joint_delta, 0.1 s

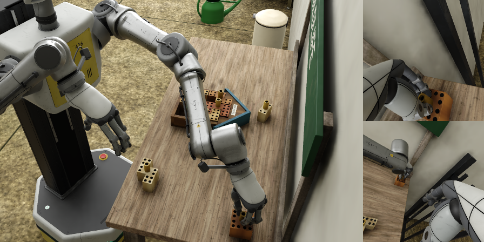R joints 88 77 -43 114 -94 97 -123, 515 -226 311, 0 0 -100, 100 0 0, 104, tips 9 -10 133, 25 112 135, 7 113 135, -11 113 131. L joints 101 11 -106 44 98 -42 40, 854 -88 68, 0 0 -100, -94 34 0, 11, tips 16 -35 135, 26 -62 136, 7 -62 135, -11 -40 67. Torso joints 618. Camera 1049 -650 994, -42 58 -70, 82 58 -1

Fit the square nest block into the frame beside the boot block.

R500500500501500500500500 L510511501519496497504489t501488497i498507498m500502499r500500500
